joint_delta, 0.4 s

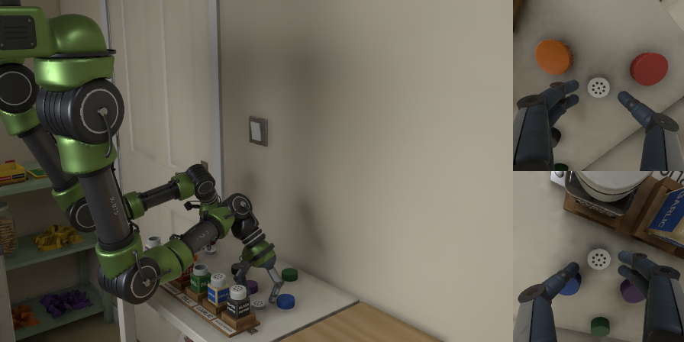R joints -13 7 98 -38 -92 -110, 525 -187 885, -1 1 -100, -45 89 1, 56, tips 0 -37 145, 12 36 147, -12 36 146. L joints -9 17 85 -26 -73 -138, 621 182 891, -2 0 -100, 85 53 -2, 56, tips 0 37 145, 12 -36 147, -12 -36 146. Torso joints 689. Base. Camera -296 -1220 1596, 60 75 -27, 78 -62 -1

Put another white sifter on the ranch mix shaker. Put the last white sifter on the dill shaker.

R500499500500502502501t500500500i500500500m500500500 L500499489496512511501t500501501i500500500m500500500 B500500500
